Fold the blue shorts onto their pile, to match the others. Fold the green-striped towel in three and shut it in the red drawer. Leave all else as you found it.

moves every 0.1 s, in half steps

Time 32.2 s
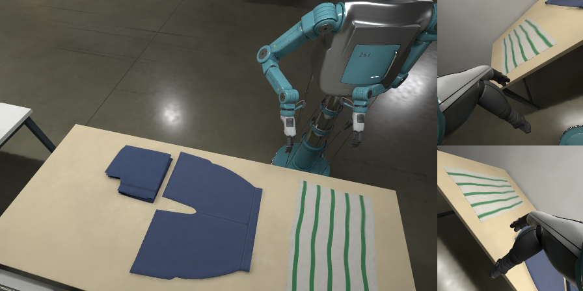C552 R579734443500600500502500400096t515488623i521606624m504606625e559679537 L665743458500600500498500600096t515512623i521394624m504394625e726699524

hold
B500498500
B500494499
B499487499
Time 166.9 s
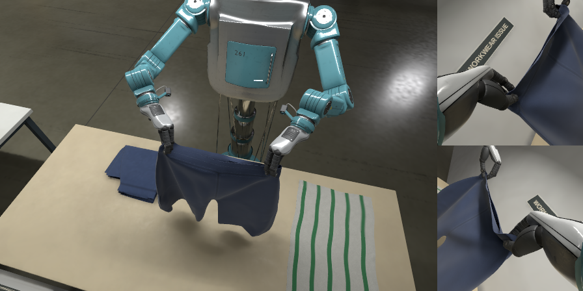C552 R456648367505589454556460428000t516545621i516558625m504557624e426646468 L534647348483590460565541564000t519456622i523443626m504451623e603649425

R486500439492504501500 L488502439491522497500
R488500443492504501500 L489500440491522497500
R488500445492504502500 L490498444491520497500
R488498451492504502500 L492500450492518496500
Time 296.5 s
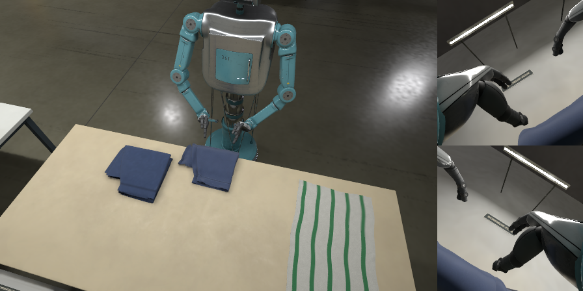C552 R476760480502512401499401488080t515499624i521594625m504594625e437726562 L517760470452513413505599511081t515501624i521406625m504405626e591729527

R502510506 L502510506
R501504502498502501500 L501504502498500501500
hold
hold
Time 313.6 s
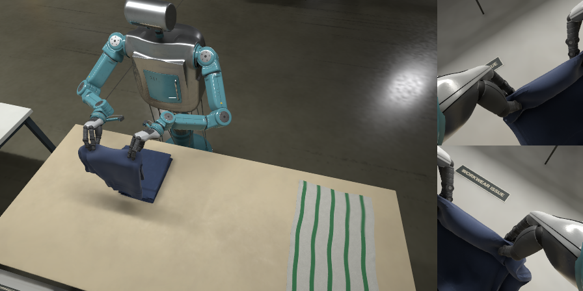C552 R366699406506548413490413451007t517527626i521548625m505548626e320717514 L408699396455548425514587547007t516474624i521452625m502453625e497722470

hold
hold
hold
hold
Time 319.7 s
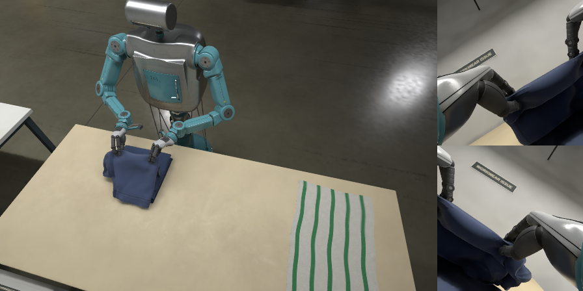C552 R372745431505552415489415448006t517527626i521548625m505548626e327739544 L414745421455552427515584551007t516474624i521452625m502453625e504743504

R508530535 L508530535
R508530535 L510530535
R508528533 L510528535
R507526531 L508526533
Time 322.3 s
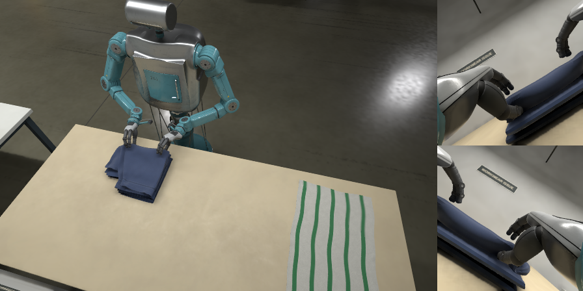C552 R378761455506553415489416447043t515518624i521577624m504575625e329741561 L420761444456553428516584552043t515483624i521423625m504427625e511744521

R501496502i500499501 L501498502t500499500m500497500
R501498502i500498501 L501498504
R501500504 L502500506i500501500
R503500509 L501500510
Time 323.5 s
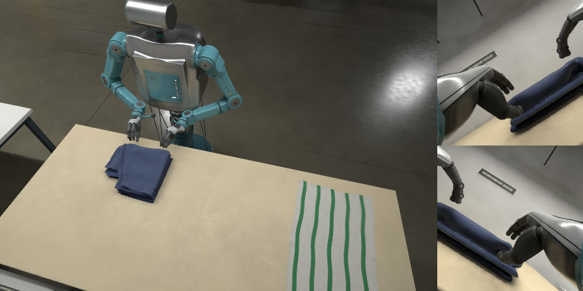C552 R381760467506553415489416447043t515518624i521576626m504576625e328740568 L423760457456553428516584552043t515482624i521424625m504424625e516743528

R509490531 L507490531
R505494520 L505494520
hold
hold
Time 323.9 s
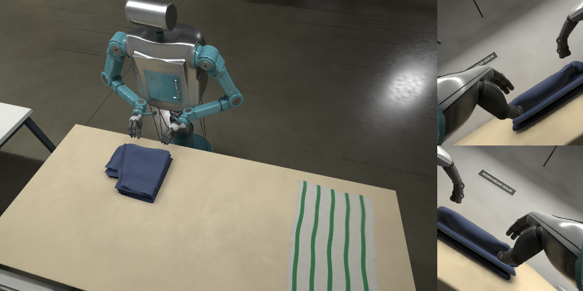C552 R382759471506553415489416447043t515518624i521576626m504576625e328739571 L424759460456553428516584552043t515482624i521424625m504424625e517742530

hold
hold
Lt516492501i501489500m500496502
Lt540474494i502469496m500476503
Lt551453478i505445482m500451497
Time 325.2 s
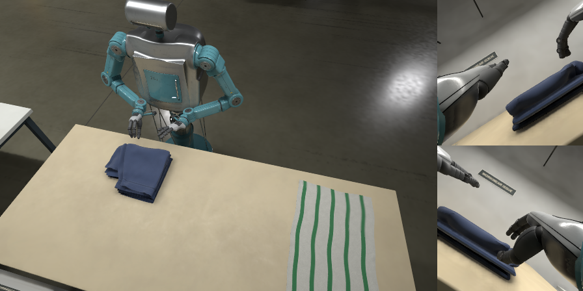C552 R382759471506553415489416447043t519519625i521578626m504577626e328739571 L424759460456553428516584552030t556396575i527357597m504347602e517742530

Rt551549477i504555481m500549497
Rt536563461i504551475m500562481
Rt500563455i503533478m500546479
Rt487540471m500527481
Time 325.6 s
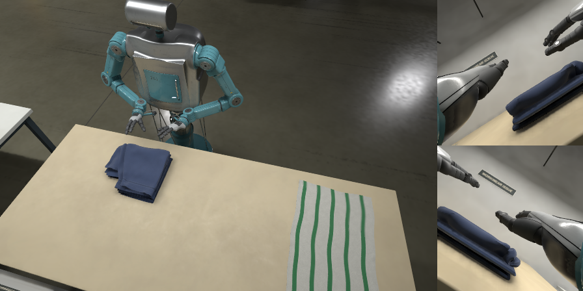C552 R382759471506553415489416447040t572584587i526637603m504641613e328739571 L424759460456553428516584552030t555396574i527357597m504347602e517742530

Rt489517486i501506494m501512490
Rt492505498m501506494
R499500498 L499500498
R495500493505500502500m500502497 L500500494505502496500
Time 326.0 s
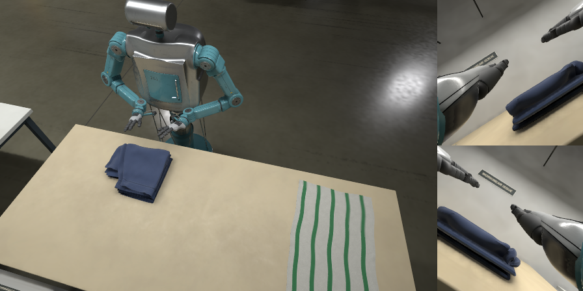C552 R382759470506553415489416447030t557603575i527643597m505652605e328739571 L424759460456553428516584552030t555396574i527357597m504347602e517742530

R490498489510498505500t498501500m500503497 L498500488508504493500
R486498486515496505500 L498498484511504490500
R483500483518494504500 L497500480512504487500e504498482
R484502480521494505500m500501498 L497500480514506486500e505498473
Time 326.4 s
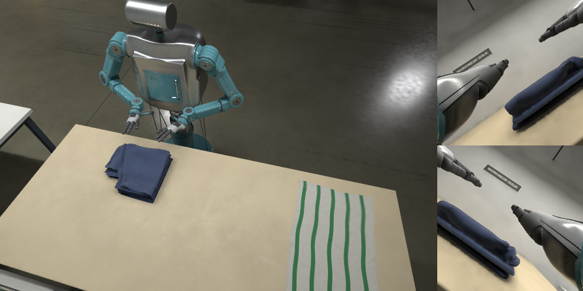C552 R379759468506561421493422438030t556604575i527643597m505654602e325737570 L424759457458561433523578558030t555396574i527357597m504347602e518741529

R482504481521494505500m500500499 L497504480515508484500
R485506482524494506500m500499501 L497506480517508483500
R485508482524492506500m500499501 L497508480519506482500
R487512481526492508500 L495512480521506482500
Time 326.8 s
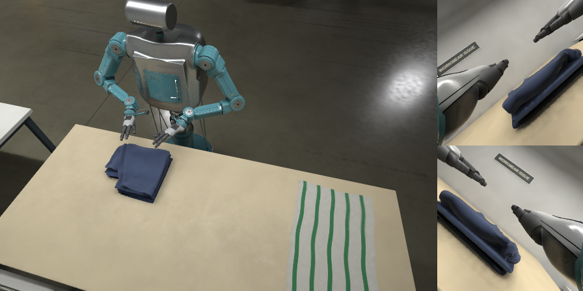C552 R376761464506574433500433426030t555604575i527643597m505654602e319735565 L423761453463574444535567565030t555396574i527356597m504347602e519740520

R488514483526492508500 L496514482520508480500
R493516486526492508500 L497516486519508481500
R494522489525492506500 L499522490519508482500
R497534492518496504500 L497534492515506488500
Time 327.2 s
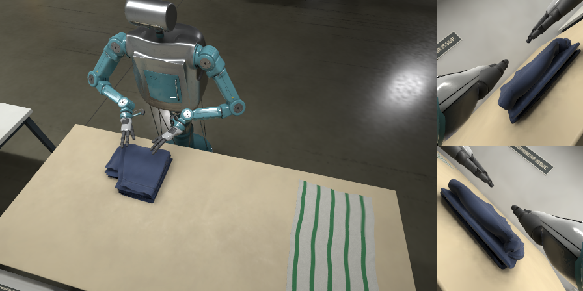C552 R374765462505585448508448415029t555604575i527643597m505653602e314731556 L423765450471585457547552571030t555396574i527356597m504347602e519738508

R498546494510498503500 L498546494
R499552498 L499554498
R501552502 L501554502
R502548506 L502546506
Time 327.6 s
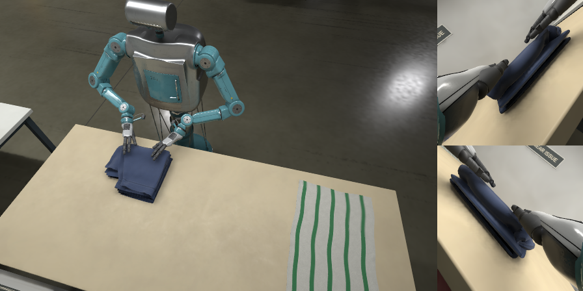C552 R374776461505587452509451413029t555604575i527643597m505653602e317733555 L422776450473587460549549572030t555396574i527356597m504347602e517739509

R503538508 L503536508e493510522
R500522506 L502522506e495506515
Le498502505
R500494500 L500494500
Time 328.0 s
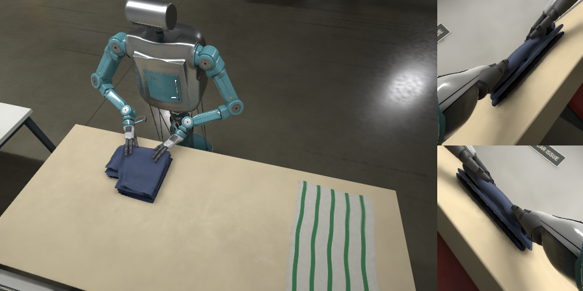C552 R374781462505587451509451413029t555604575i527644597m505653602e318734557 L423781451472587459549549572030t555396574i527356596m504347602e517740512

R500484500 L500484500
R500474500 L500474500
R500464500 L499464498
R500454500 L499454498
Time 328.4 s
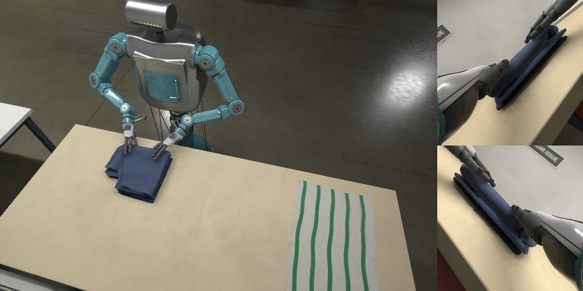C552 R374776462505587452509451413029t555604575i527643597m505653602e316733556 L423776451472587460549549572030t555396574i527356597m504347602e518739510

R500444500 L500444500
R499442498 L500442500e507492483
R500444500 L500444500e503492484
R500464500 L500466500e500496489
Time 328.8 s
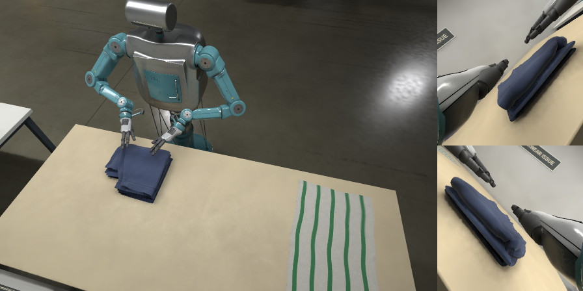C552 R374764462505587452509451413029t555604575i527643597m505653602e313729554 L423764451472587460549549572030t555396574i527356597m504347602e519737506

L500486500e500498494
Le499500498
hold
B499500500
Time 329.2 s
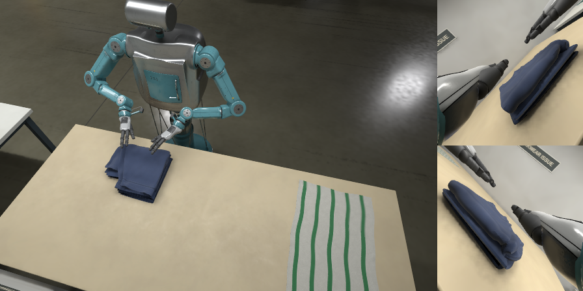C552 R374762462505587452509451413029t555604575i527643597m505653602e312729553 L423762451472587460549549572030t555396574i527356597m504347602e519737505

B492500500
B480500501
B465501501
B453501501
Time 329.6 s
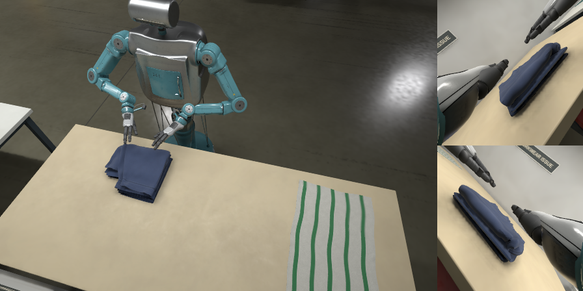C552 R376762469505588452509452413029t555604575i527643597m505653602e314729561 L425762458473587460549549573030t555396574i527356597m504347602e522737513

L501498504500500500500 B445500502
B441500502
B440500502
B444500502
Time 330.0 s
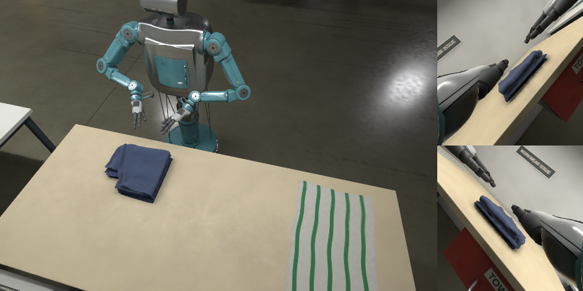C552 R384762497505587452510451413029t555604575i527643597m505653602e321729585 L433762486473587460548549573030t555396574i527356597m504347602e528737538

B451500502
B462500501
B475500501
B490500500
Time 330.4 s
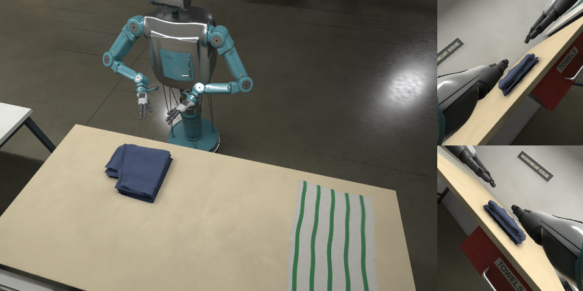C552 R388762512505587451510451413029t555604575i527643597m505653602e325729601 L437762501473587459548549573030t555396574i527356597m504347602e533737555

hold
hold
hold
hold
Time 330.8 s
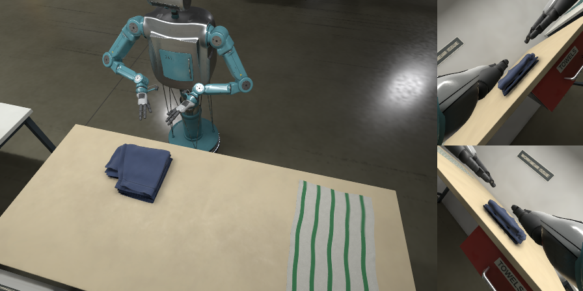C552 R388762511505587452510451413029t555604575i527643597m505653602e325729601 L437762500473587460548549573030t555396574i527356597m504347602e533737555

hold
hold
hold
Rt509494503i499496505m500498502
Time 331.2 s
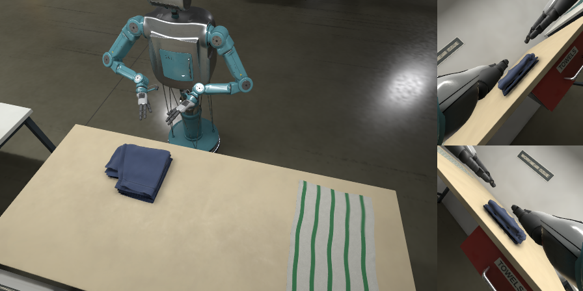C552 R388762511505587452510451413030t556604575i527643597m505653602e325729601 L437762500473587460548549573030t555396574i527356597m504347602e533737555

Rt522470518i497487513m500489510
Rt516440536i496473522m499477517
Rt484417544i496472519m499464518
Rt446414531m500468512
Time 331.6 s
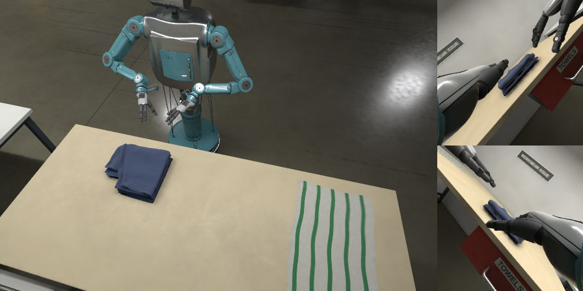C552 R388762511505587452510451413070t564534618i522615620m504622622e325729601 L437762500473587460548549573030t555396574i527356597m504347602e533737555

Rt445442514i498487506m500478506
Rt467471501m500490502
Rt490487497
Rt494494498i500498501
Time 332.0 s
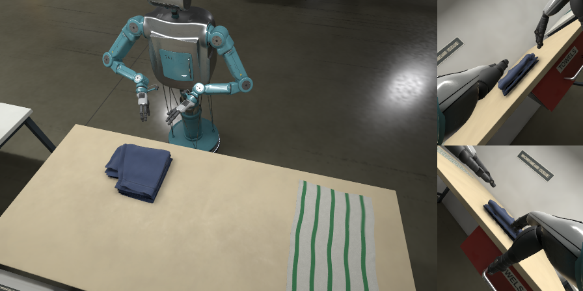C552 R388762511505587452510451413096t520490624i521606624m504607625e325729601 L437762500473587460548549573030t555396574i527356597m504347602e533737555

hold
hold
R494508502498502501500t498506501i500497501m500496500
R487516505496504499500t499512501i500492501m500491500
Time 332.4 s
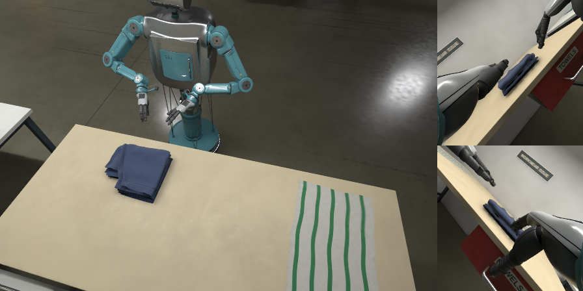C552 R387763511505587451510451413096t516490624i521605624m504606625e325729602 L437762500473587460548549573030t555396574i527356597m504347602e533737555

R482520508494506500500t500515501i500489501m500487500
R480522509492506501500t500512500i500487500m500487500
R479526507492508501500t500511500i500489500m500487500
R477530506492508501500t500512500i500488500m500488500
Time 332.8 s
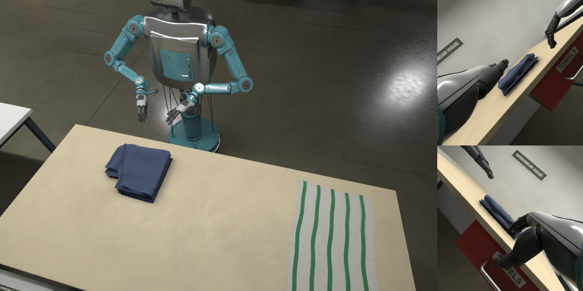C552 R383768512502584446505446416065t515508625i521588625m504587625e326730607 L437762500473587460548549573030t555396574i527356597m504347602e533737555

R475532507491508499500t500513500i500488500m500488500
R475532507489510499500t500505500i500488500m500489500
R474534505489510499500t500503500i500495500m500495500
R474534505487510500500t500502500i500496500m500496500
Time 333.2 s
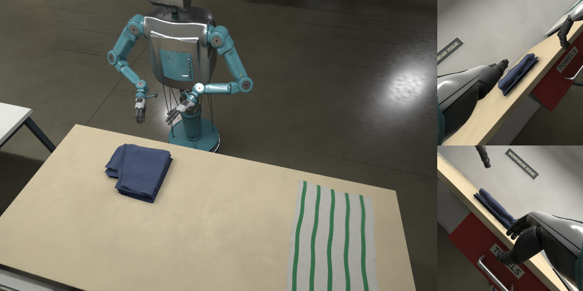C552 R377775513499580440500440420045t515516625i521576626m504576625e329732613 L437762500473587460548549573030t555396574i527356597m504347602e533737555

R472538503488512502500t500503500
R472540503488512502500t500505499i500494499m500497500
R473540503487512500500t500501500i500499500m500499500
R473540503487512500500i500501500
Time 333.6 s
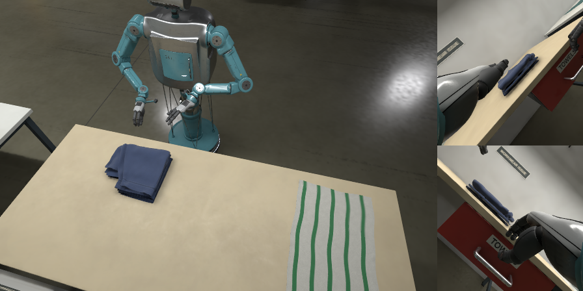C552 R371783514493574433493433426038t515520624i521573625m504574625e333735616 L437762500473587460548549573030t555396574i527356597m504347602e533737555

R473540501487512500500m500501500
R473540501489510499500
R473540497490510501500
R475540490490510501500
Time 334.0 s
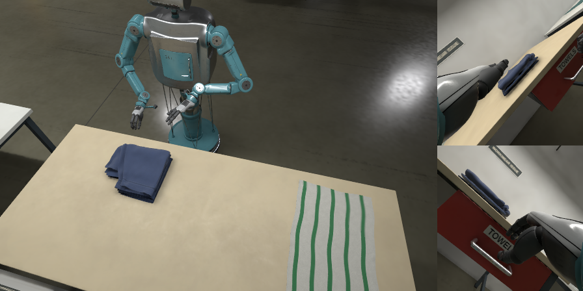C552 R365791513487568428488427433041t515519625i521574625m504575625e338738616 L437762500473587460548549573030t555396574i527356597m504347602e533737555

R477540483490508501500
R478540478492508503500
R480538477492508503500
R483534474492506503500
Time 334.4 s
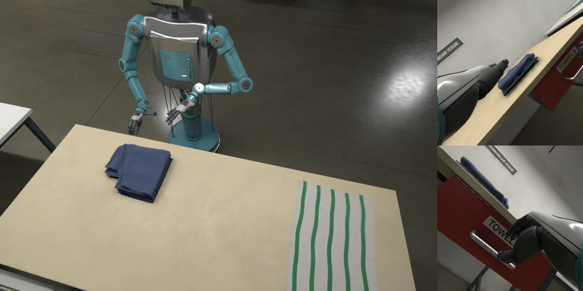C552 R361798509483563425486423438041t515519625i521574625m504575625e344742610 L437762500473587460548549573030t555396574i527356597m504347602e533737555

R486530473496504501500
R489528474
R491524475500502500500
R491522475
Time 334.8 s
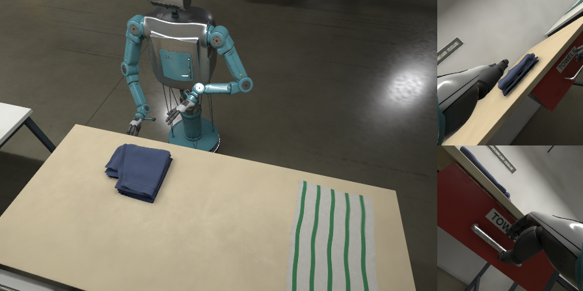C552 R358804504481562424485421440041t515519625i521574625m504575625e349744602 L437762500473587460548549573030t555396574i527356597m504347602e533737555

R493520475
R495518474
R496516476
R498514482
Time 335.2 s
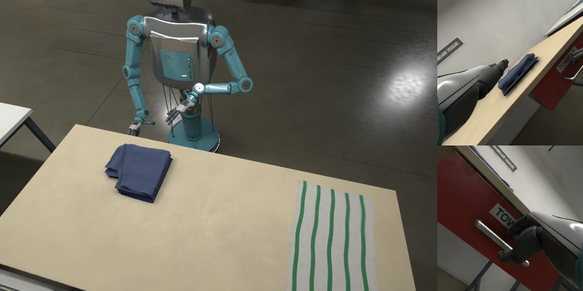C552 R357809498481561424485421440041t515519625i521574625m504575625e353745595 L437762500473587460548549573030t555396574i527356597m504347602e533737555

R501508489
hold
hold
R498500501
Rt500504500i500497500m500498500
